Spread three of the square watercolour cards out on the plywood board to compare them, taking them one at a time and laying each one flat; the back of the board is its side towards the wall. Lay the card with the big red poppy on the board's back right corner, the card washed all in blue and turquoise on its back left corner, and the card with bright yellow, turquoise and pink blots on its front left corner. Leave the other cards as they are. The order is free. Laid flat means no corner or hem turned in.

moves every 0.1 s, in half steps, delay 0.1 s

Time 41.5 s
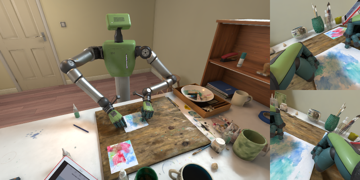C532 R482663397548586486544462419000t521544580i517547624m506543575r490540567l478538560e389574443 L512664411476587456476538589000t521456580i518457623m506456574r490460567l478461560e584633510

L536506513500500487500i501504498e525476513
Ri499503501 L548506508500500487500i500503498e529470514
Ri499503501 L559506502503500486500i500502499
L571506491503500486500i500501499
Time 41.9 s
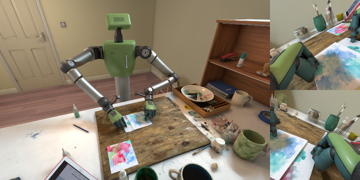C532 R482663397549586486544462419000t521544580i518547624m506543575r490540567l478538560e389574443 L520664413483588457479540589000t521457581i518458622m506456574r490460567l478461560e589628512

L579506479501498485500i500500499
Ri499503501 L585506470501498485500i500499500
L588506467503500484500
L590506468503500484500i499498500e527454497
